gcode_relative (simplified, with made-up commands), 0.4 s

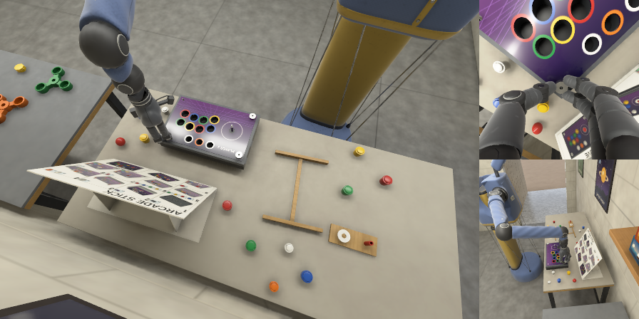R 711 -609 81, 0 0 -100, 72 70 0, 11, tips 0 -17 176, 15 16 177, -15 17 178. Base. Camera 971 -183 765, -36 -17 -92, -40 92 -1

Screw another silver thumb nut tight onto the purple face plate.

G91 G1 X-1.2 Y1.1 Z-0.1 A0.0 B0.0 C-15.3 S0.2
M100 (middle) 0.0 -0.5 -1.0
